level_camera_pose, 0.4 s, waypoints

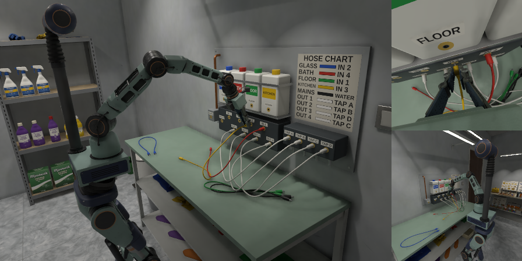R 243 434 1374, 41 88 25, 52 0 -85, 15. Base. Camera 700, -2 32 95, 100 6 0
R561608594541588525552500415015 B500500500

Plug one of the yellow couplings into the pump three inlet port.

R565608596542587526552500415008
